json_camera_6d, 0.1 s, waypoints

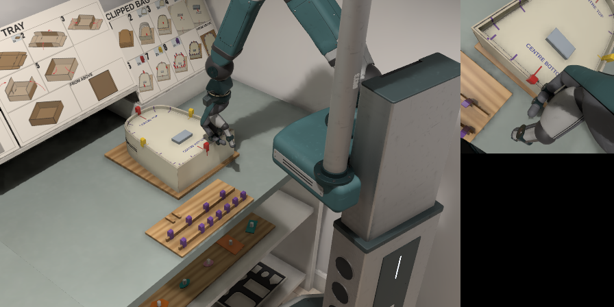R -18 -25 1802, 44 88 19, -62 15 77, 15, tips 21 7 125, 20 38 111, 7 36 58. Base. Camera 1979, 1 -80 -60
{"arm": {"position": [-0.018, -0.025, 1.802], "rotation": [-0.646, 0.454, -0.614, -0.624, 0.150, 0.767], "gripper": 0.015, "thumb": [0.021, 0.007, 0.125], "index": [0.020, 0.038, 0.111], "middle": [0.007, 0.036, 0.058]}, "base": [0.000, 0.000, 0.000]}

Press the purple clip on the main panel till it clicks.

{"arm": {"position": [-0.024, 0.021, 1.772], "rotation": [-0.646, 0.453, -0.614, -0.620, 0.158, 0.769], "gripper": 0.015, "thumb": [0.021, 0.007, 0.125], "index": [0.020, 0.038, 0.110], "middle": [0.005, 0.038, 0.060]}, "base": [-0.001, 0.000, 0.000]}
